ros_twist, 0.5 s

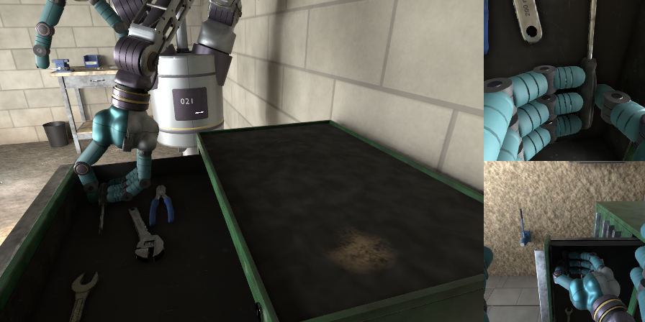R 534 -299 337, 0 0 -100, 0 100 0, 202, tips 0 -119 232, 37 116 235, 0 116 235, -37 116 235. L 744 -260 14, 2 -28 -96, 10 -95 29, 14, tips 0 54 235, 37 12 213, 0 12 214, -37 12 214. Camera 1471 -111 395, -89 23 -40, 26 97 -1

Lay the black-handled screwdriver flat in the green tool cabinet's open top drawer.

right_twist: {linear: {x: 0.000, y: 0.001, z: 0.000}, angular: {x: 0.00, y: 0.00, z: 0.00}}
right_gripper: {position: 0.202}
right_thumb: {thumb_x: 0.000, thumb_y: 0.000, thumb_z: 0.000}
right_index: {index_x: 0.000, index_y: 0.000, index_z: 0.000}
right_middle: {middle_x: 0.000, middle_y: 0.000, middle_z: 0.000}
right_ring: {ring_x: 0.000, ring_y: 0.000, ring_z: 0.000}
left_twist: {linear: {x: 0.000, y: 0.001, z: -0.018}, angular: {x: 0.00, y: 0.00, z: 0.00}}
left_gripper: {position: 0.000}
left_thumb: {thumb_x: 0.000, thumb_y: 0.000, thumb_z: 0.000}
left_index: {index_x: 0.000, index_y: 0.011, index_z: -0.005}
left_middle: {middle_x: 0.000, middle_y: 0.011, middle_z: -0.005}
left_ring: {ring_x: 0.000, ring_y: 0.009, ring_z: -0.005}
